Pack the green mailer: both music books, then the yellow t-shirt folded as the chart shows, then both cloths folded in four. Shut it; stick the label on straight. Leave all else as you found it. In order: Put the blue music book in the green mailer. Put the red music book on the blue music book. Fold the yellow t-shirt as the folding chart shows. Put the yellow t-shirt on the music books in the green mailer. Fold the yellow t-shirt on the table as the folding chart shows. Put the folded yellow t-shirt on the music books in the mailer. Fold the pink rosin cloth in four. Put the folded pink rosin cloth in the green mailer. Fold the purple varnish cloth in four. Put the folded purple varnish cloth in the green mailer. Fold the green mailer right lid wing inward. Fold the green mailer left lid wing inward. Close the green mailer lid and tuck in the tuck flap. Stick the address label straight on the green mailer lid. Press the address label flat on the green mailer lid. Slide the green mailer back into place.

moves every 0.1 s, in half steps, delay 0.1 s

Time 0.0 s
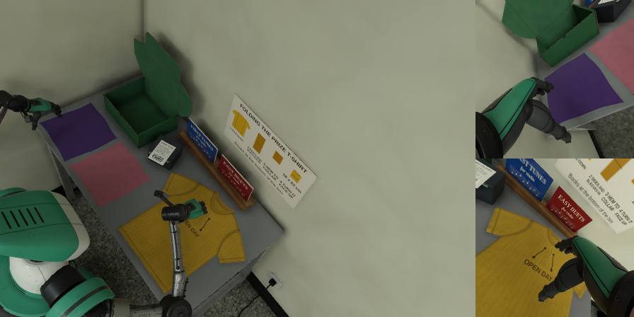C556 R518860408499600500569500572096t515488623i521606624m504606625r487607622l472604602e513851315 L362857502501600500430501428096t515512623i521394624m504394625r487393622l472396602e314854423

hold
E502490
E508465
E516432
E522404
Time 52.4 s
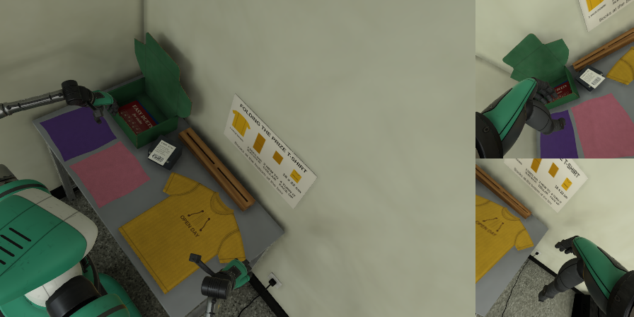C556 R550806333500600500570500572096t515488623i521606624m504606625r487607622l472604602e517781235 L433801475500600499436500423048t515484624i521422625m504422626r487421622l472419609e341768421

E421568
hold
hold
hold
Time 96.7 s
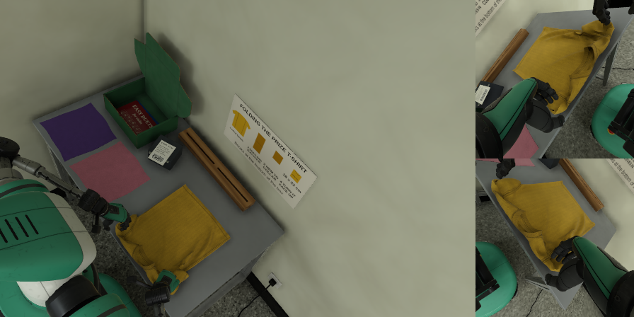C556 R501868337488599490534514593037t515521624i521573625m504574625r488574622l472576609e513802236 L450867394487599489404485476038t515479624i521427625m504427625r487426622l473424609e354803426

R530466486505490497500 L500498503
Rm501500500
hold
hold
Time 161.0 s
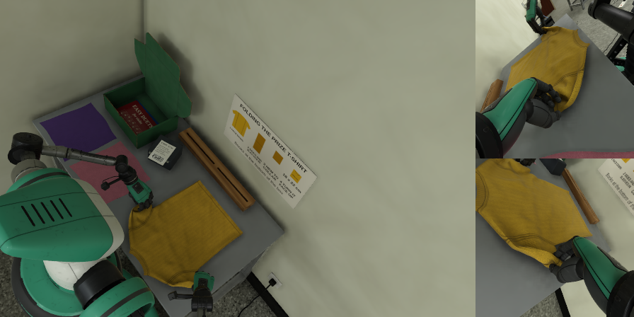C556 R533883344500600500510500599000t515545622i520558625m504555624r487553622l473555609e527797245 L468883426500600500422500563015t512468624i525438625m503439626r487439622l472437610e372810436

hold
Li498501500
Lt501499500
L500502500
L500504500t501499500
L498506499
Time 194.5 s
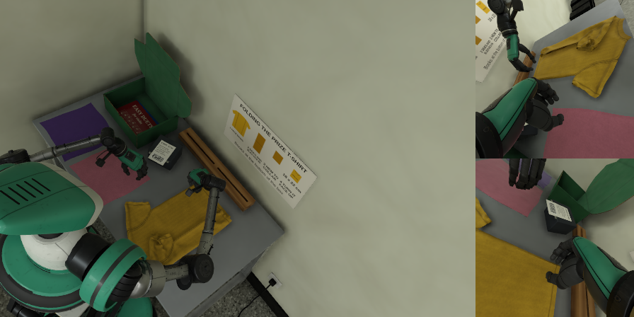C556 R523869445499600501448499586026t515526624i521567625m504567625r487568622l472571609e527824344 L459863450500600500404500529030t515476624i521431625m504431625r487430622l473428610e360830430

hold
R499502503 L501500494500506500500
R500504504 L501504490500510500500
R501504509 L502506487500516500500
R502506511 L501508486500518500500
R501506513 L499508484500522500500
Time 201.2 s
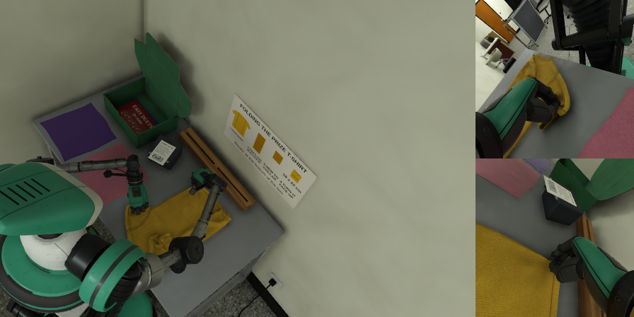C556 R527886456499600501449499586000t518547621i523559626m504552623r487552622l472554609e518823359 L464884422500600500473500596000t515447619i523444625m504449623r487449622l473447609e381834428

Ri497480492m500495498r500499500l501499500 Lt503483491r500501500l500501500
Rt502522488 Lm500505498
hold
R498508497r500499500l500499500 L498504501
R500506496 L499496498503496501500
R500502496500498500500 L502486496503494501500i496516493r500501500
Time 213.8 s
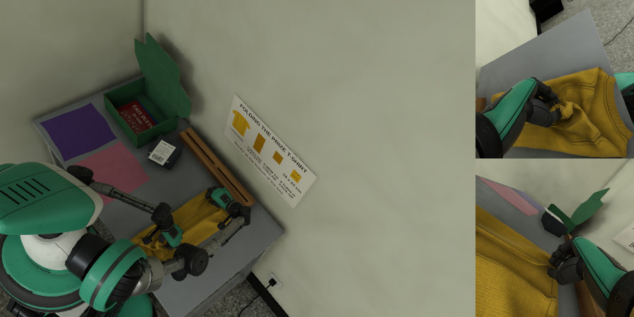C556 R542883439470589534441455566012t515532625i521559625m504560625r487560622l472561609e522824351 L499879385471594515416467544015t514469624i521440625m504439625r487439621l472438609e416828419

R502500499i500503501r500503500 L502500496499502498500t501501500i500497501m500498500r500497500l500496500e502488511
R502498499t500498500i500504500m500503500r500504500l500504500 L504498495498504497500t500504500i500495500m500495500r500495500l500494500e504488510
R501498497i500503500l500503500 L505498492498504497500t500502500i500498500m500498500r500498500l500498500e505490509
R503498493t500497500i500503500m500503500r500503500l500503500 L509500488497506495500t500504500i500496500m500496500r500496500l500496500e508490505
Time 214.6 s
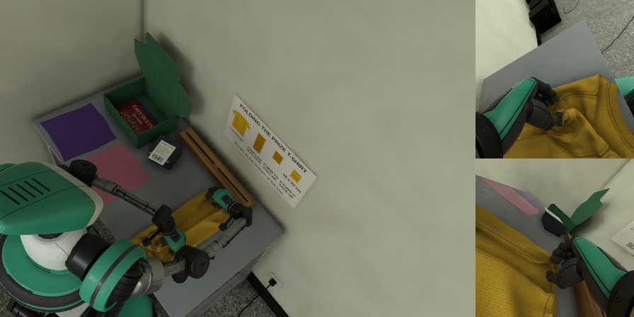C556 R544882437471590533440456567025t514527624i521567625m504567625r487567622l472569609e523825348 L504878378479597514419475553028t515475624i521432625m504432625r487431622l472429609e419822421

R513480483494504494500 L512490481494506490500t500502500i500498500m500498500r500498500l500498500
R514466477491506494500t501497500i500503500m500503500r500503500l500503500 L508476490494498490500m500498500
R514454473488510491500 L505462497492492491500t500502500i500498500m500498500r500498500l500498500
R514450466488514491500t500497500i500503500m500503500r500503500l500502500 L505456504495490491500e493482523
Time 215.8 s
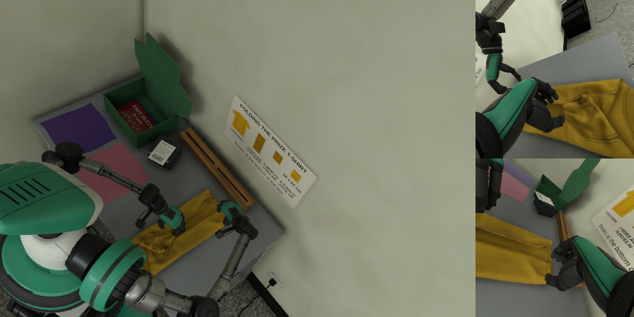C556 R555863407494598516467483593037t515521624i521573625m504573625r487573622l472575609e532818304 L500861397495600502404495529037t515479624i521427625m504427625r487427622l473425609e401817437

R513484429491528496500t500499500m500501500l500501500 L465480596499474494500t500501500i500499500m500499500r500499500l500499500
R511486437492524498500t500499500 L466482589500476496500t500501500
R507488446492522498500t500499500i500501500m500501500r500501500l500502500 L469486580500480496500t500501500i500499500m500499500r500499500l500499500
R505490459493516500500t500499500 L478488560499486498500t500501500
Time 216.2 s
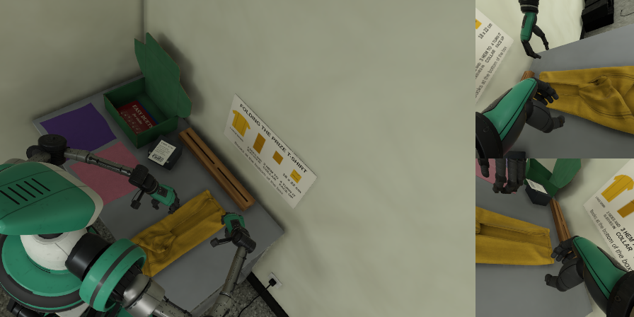C556 R557860394498599511485489598038t515520624i521573625m504574625r487574622l472576609e533805289 L493857416499600500401499512039t515480624i521426625m504426626r487426622l473424609e388816442

R503494470494510499500e500460474 L484492543499490498500
R502496485497506499500e501476486 L492496521500494500500
Re500488493
hold
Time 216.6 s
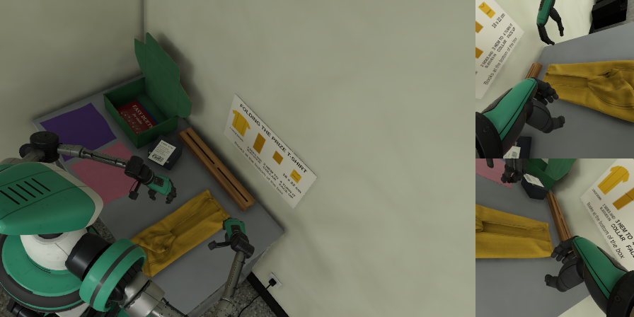C556 R558859390499600509490491599039t515520624i521574625m504574625r487575622l472577609e533800286 L491856421500600500400500507040t515480624i521426625m504426626r487425622l473424609e384815443

hold
B500500499
B498497490
B493491474
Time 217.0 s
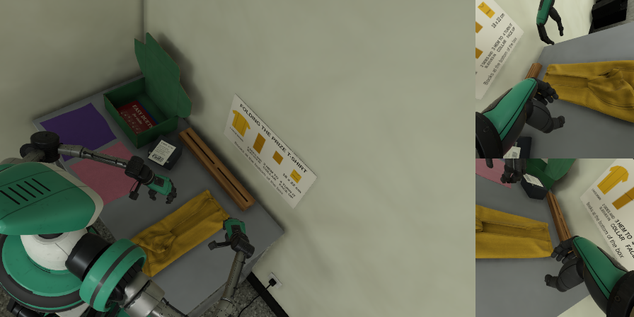C556 R558859389499600508491492599039t515520624i521574625m504574625r487575622l472577609e533799284 L492856421500600500400500508040t515480624i521426625m504426626r487425622l473424609e386815443

B488485457
R503500491 B485481444
B483478435
B483478433
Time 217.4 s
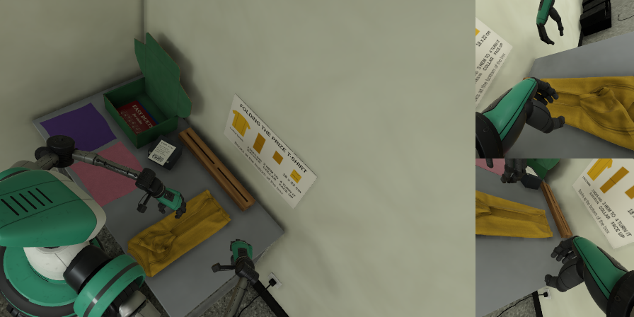C556 R568859353501600508508492599039t515520624i521574625m504574625r487575622l472577609e526799259 L508856396500600500403500525040t515480624i521426625m504426626r487425622l473424609e404815438

B484480439
B487483450
L497498506 B491488466
B496495484
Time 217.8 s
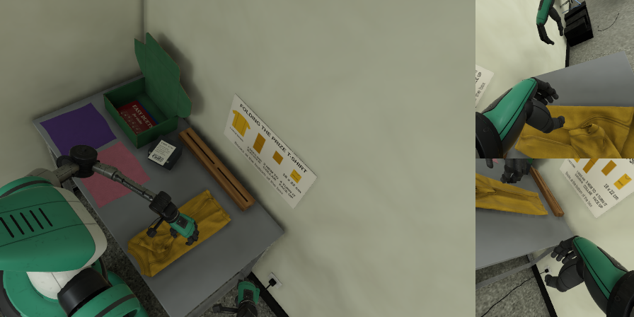C556 R571859328502600509520491598039t515520624i521574625m504574625r487575622l472577609e515800237 L516856378500600500407500537040t515480624i521426625m504426626r487425622l473424609e421815431

hold
hold
hold
hold
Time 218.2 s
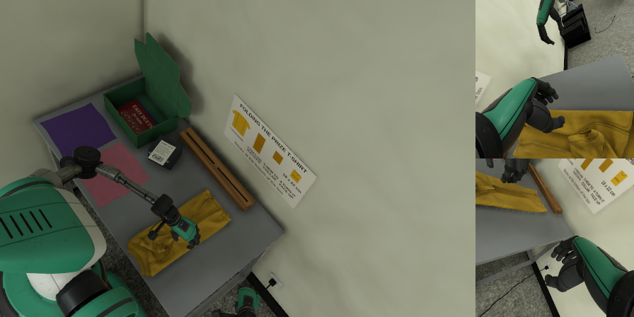C556 R570859328502600508521492597039t515520624i521574625m504574625r487575622l472577609e515799236 L516856378500600500407500537040t515480624i521426625m504426626r487425622l473424609e422815431

hold
R498500514 L502502510500498500500
R496502536499500502500t500499500 L506504526497494500500t500501500r500499500l500499500
R494504553499502502500 L509506542497490500500
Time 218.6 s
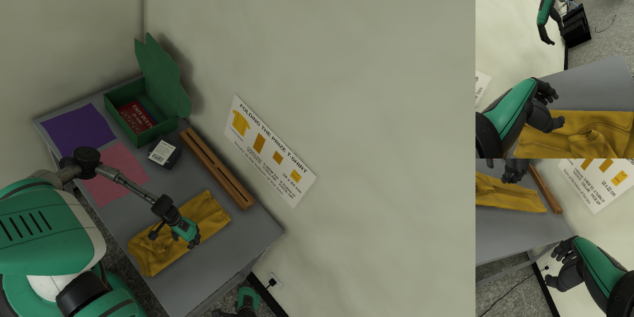C556 R570860330501600508521492597040t515520624i521574625m504574625r487575622l472577609e517799237 L517856380500600499407500536040t515480624i521426625m504426626r487425622l473423609e421815431

R492506562499502504500 L511506549497488500500
R490506570500502506500 L513508556497488500500
R489504580499502504500i500501500m500501500r500501500 L515510560496486502500i500499500m500499500
R487506592499502504500 L517510567496484502500
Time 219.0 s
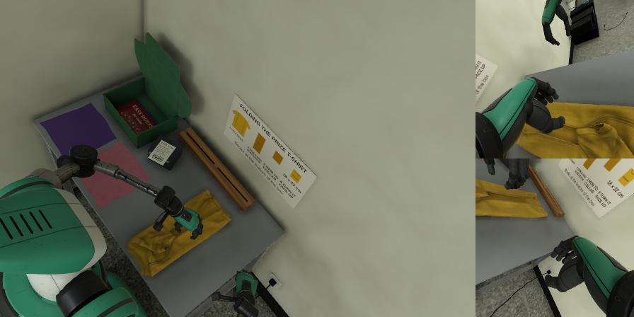C556 R568861345498600507522494597040t515519624i521574625m504575625r487575622l472577609e520811247 L519858391499600497404500527041t515481624i521426625m504426626r487425622l473423609e418815432

R487506599499502504500 L517510572496482499500
R485508603499502504500 L519512579496482499500
R486508606499504504500t500499500l500501500 L521512581494480500500t500501500l500499500
R487508607 L521512581496480502500
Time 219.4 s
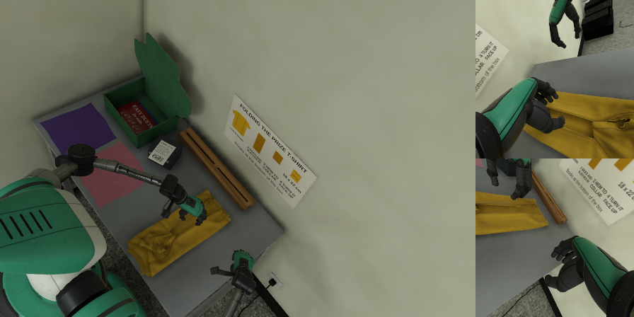C556 R565863366494600506524496597041t515519624i521575625m504575625r487576622l472577609e524822266 L523860407500600493401501514042t515481624i521425625m504425626r487425622l473423609e417815433

R487508607500502503500 L520512578497480500500
R487510605499502504500 L520514578496482499500
R487510605499504504500i500501500m500501500r500501500 L520516578496482499500i500499500m500499500r500499500
R489512599499504504500 L520516575497482500500e515492497
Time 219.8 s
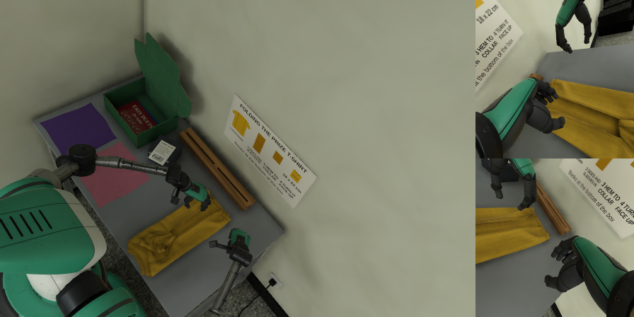C556 R562865388490599504526498597042t515518624i521575625m504575625r487576622l472578609e525826287 L528863423501599489400501501042t515482624i521425625m504425626r487424622l473422609e419814432

R490512594500504503500 L521514568497484500500
R493514586500504503500 L520514559497486500500
R495514577 L519516555497486500500t500501500l500499500
R497514566502502501500 L518516547500488500500
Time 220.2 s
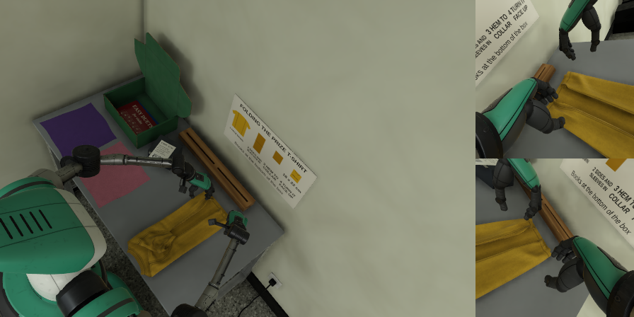C556 R559868406488599504528500596043t515518624i521576625m504576625r487576622l472578609e524824306 L532866436501599487400500490043t515482624i521424625m504424626r487424622l473422609e423813431

R499514554502504501500 L519516540500490500500
R502516541 L518518528500492500500
R504518532 L516520519500494500500
R505524525501502498500 L517522511501496498500
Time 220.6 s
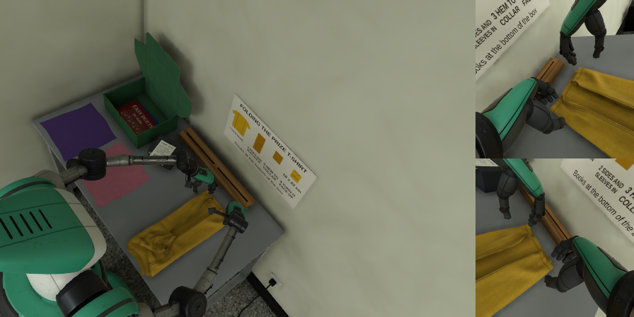C556 R559871416487599504529500596043t515518624i521576625m504576625r487576622l472578609e521821317 L535870443502599486401499484044t515483624i521424625m504424626r487424622l473421609e429813428

R505526522500504497500 L518526507503496500500
R504530520 L517530504
R506532518500504497500 L516532503504498501500
R505532515 L514532502506498500500
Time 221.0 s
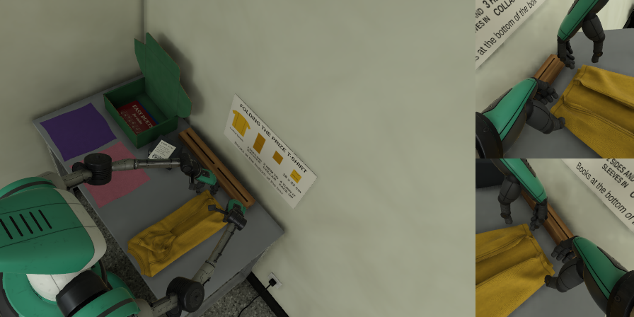C556 R560877421488599504531500595043t515518624i521576625m504576625r487576622l472578609e519819323 L539876444502599487402499482044t515483624i521424625m504424626r487424622l473421609e435814423

R504528514498502496500 L513528500
R502522510498502496500 L511522499503498500500
R502516507 L508514499
L504508501
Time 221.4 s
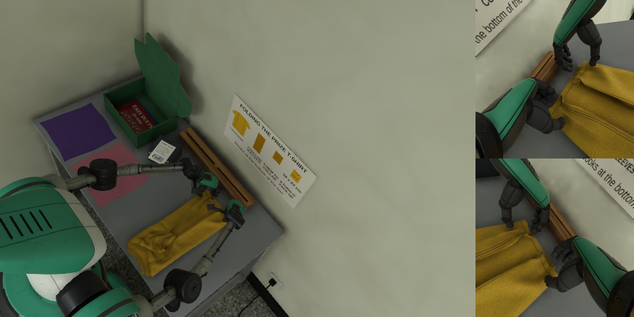C556 R561882423490599503533500594043t515518624i521576625m504576625r487576622l472578609e516817328 L541881444502599489402500481044t515483624i521424625m504424626r487424622l473421609e440814419

hold
hold
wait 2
R500502500 L500502497
R499504502 L500504497
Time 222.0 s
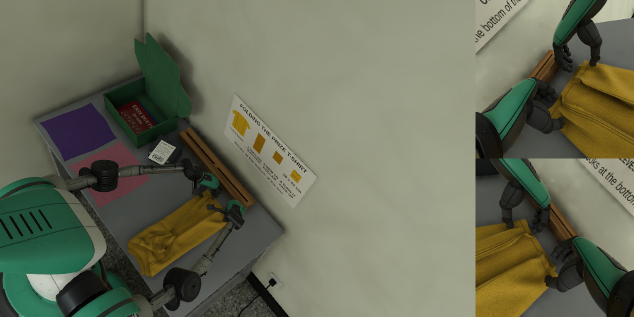C556 R561883423490599503533500594043t515518624i521576625m504576625r487576622l472578609e516817329 L542882444502599489402500481044t515483624i521424625m504424626r487424622l473421609e440814418

R499506502 L501506498
R498506499 L500504500
R498506499 L500504500
R500504500t501499500 L498506499
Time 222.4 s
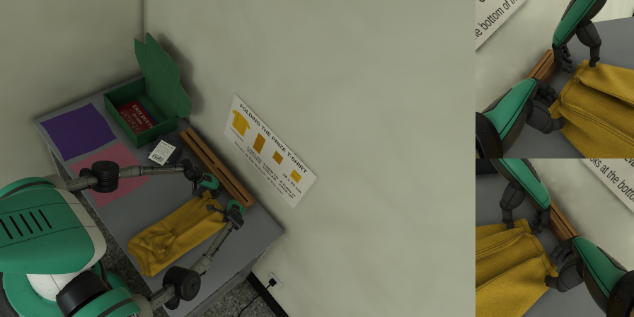C556 R561884423490599503533500594043t515518624i521576625m504576625r487576622l472578609e516817329 L542883444502599489402500481044t515483624i521424625m504424626r487424622l473421609e441814418

R500504500 L498506499
R500504500 L500506500
R500506500 L500506500t501500500
R500506500
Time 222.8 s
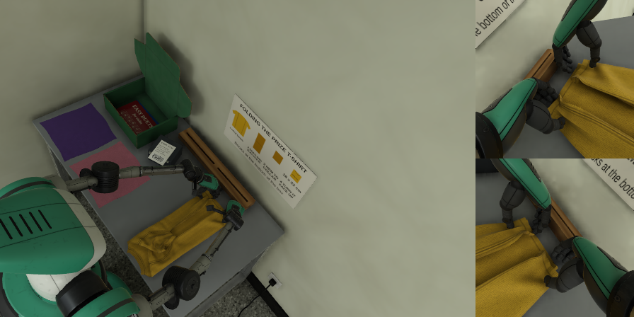C556 R561885423490599503533500594044t515517624i521576625m504576625r487576622l472578609e515817330 L542884444502599489402500481044t514483624i521424625m504424626r487424622l473421609e441814417

R500506500
R499506502t499500500 L498506499
hold
hold
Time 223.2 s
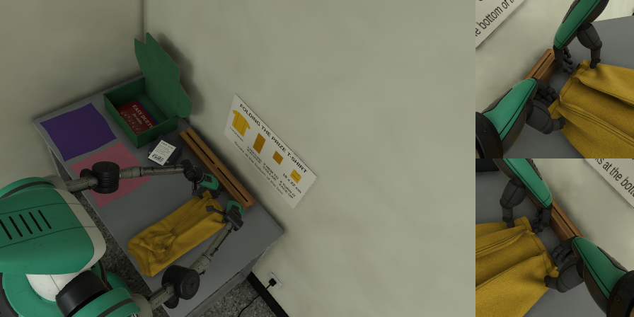C556 R561885423490599503533500594044t515517624i521576625m504576625r487576622l472578609e515817331 L542884444502599489402500481044t514483624i521424625m504424626r487424622l473421609e441814417

hold
R500506500497500500500 L500506500500500503500t502500501
R502506501493500502500 L502508501499500510500
R502506501493498502500 L502508501498500512500
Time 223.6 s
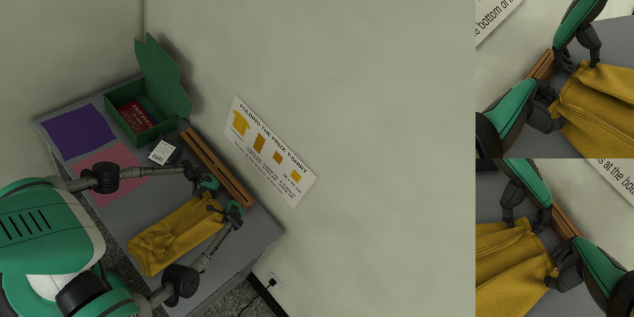C556 R561885423490599501533502594044t515517624i521576625m504576625r487576622l472578609e514814333 L542884444499599489402497481044t515483625i521424625m504424625r487424622l473421609e444813415

R500508500 L500508500
Rt500501501
Lt500499500
R498508496t500503500i499499500r500496500l500496500 Lt500496499i500501500r500505500l500504500
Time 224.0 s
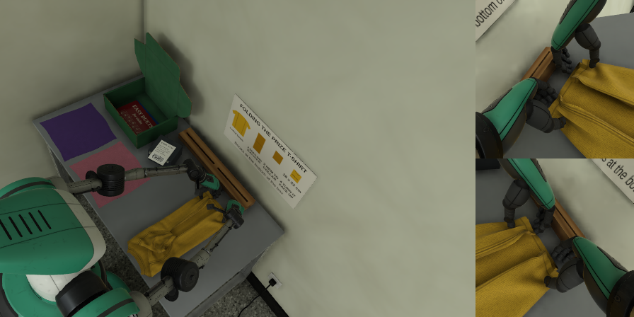C556 R561886424489599500532503595044t515517625i521576625m504575625r487576622l472578609e514812335 L542884444497599489402495481044t516483625i521424625m504425625r487424622l473421609e447811413

R500508494t501510498i499495499m500498500r500494500l500494500 L496510499t500491498i499504499m500501500r500506500l500507500
R498508493t501518496i499490498m500495499 L493510499t500485497i499507499m500503500
R498508493t502525494i500487498m500492499r500496500 L491508498t501479495i499511498m500506499
R498508493t502526492i500486497m500491499r500497500l501497500 L490508499t502474492i500515497m500509499r500502500l500502500
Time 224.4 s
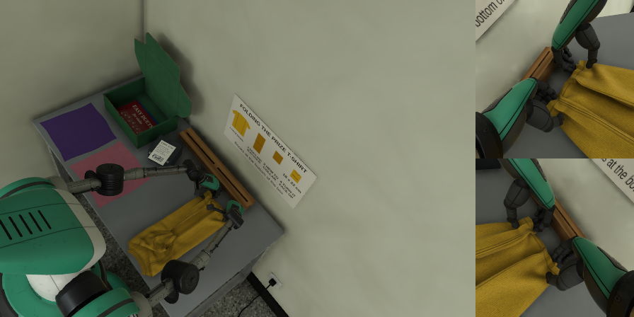C556 R561886423489599500532503595021t516533622i520567624m504571624r487570622l472572609e514814333 L542884444497599489402495481025t516469622i520431624m504427624r487429622l473428609e445812415

Rt501517494i500490498m500493499r500496500l501496500 Li500512497m500509499r500504500l500503500
R498506493t500508498i500493499m500494500r500494500l500494500 L493506499t501488496i500509498m500507499r500505500l500505500
R497508492t500500501i500495500r500493500l500494500 L493506499t500496500i500506499m500505500r500506500l500506500
Rm500497501r500494500l500495500 L493508499t500497500r500505500l500505500
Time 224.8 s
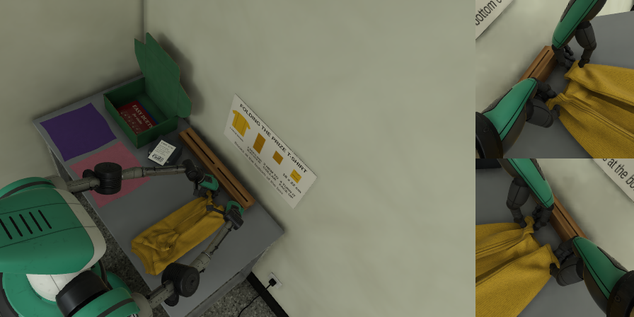C556 R560886422490599500532503595003t517544619i521561624m504563623r487565622l472566609e515816331 L541884444497599489402495481004t517456619i521438623m504436623r487434621l473433610e443813416

R498508493t500498502i500496500r500495500l500495500 L493508499t499499500i500505499r500504500l500504500
R499508492t500500501m500498501 L491508498t500497499i500507499m501503500r500504500l500504500
R498508490t500500501r500497500l500497500 L490508499i500506499
R498510490t500505499i500494499m500497500r500497500l500497500 L492510501t500489496i499510497m500505499
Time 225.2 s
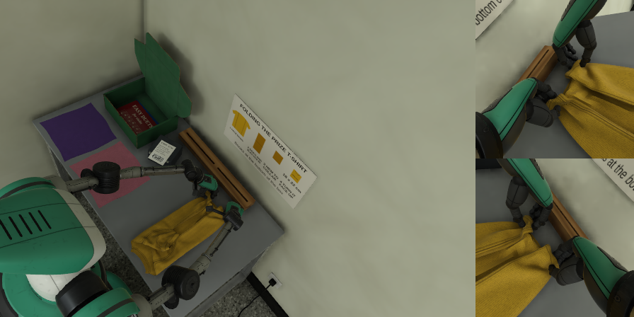C556 R560886422490599500532503595003t517542621i521559624m504561624r487560622l472561609e515818329 L540884443497599489402495481004t517457620i521439624m504437624r487439622l473438610e442814417

Rm500497500 L493510499i499510497m500505499r500501500l500501500
R499510492t501512495i499491497m500495499r500498500l500498500 L492510501t501483492i499514495m500506498r500501500l500501500
R499510492i499490497r500498500l500498500 L492510501t501482491i500515495m500507498r500502500
R499510492t501517492i499487495m500494498r500498500l500498500 L492510501t502481491i500516495l500502500
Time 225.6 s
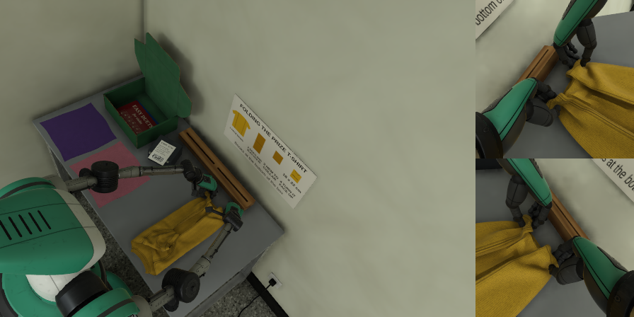C556 R560886421489599501532503595000t517543621i521559625m504558624r487557622l472559609e516819328 L539884443497599489402495481002t517455620i521439624m504438624r487441622l473439610e440814418

R499510492t502518492i499486495 L492510501m500508498
R499510492t502521490i499484494m501494498r500498500l500499500 L492510501i499517494r500502500
Rt502522489i499483494m501493498l500499500 Lt501480490m501509497l500502500
Rt502523488i500482493l500498500 Li499518493r500502500
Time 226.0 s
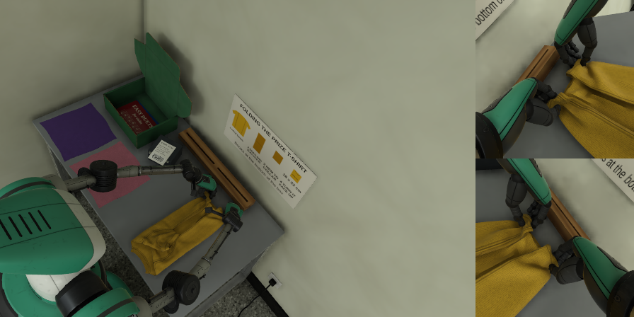C556 R559886420489599501532503595000t517544621i520559625m504557624r487554622l472557609e516820327 L539884443497599489402495481002t518455620i522438625m504439624r487443622l473441610e439815419

Ri500481493m500493497r500499500
Rt502524488m500492497r500498500l500498500
L494512500i498518493
Ri497481493 Lr500501500
Rt503522488i497481492m500494497r500499500l500499500
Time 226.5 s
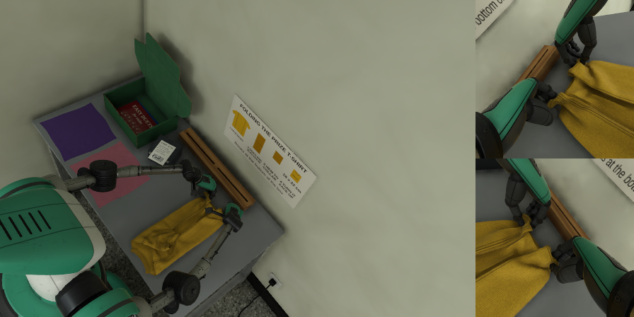C556 R559886420489599501532503595000t516546621i523558626m504554624r487552622l472554609e516820327 L538884443497599489402495481002t518455621i522438625m504439624r487444622l473442610e439815419

Rr500499500 Ll500501500
Rt503523488i497480492l500499500 Lt501479489
R497506495 L494506500499500502500
R494502492r500499500 L490502499500500500500m500509497
R493496489500502500500t504523488m501494498l501499500 L488494498i498519493
R490486487 L485486495500500497500
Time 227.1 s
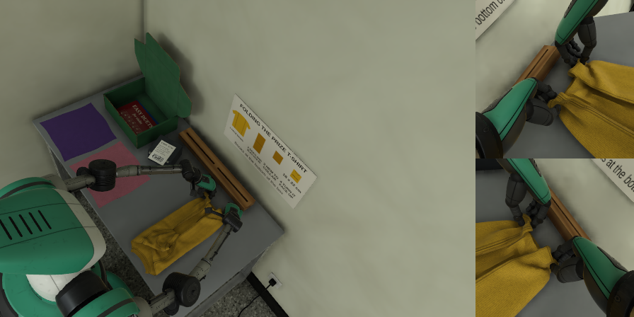C556 R559885419489599500532503595000t515547621i522558626m503553623r487551622l472553609e517822324 L538884442497599489402495481002t518455621i522438625m504440625r487444622l473443610e436816421

R486478485503500500500i497479491m501493497r500499500 L484476494500500494500
R483474486504500498500l500499500 L481474492501500496500m501509496r500501500
R483474483504500498500t505523488i499478491 L481472492501498496500t502478489i500520493l500501500
R484474481 L481472492501498496500
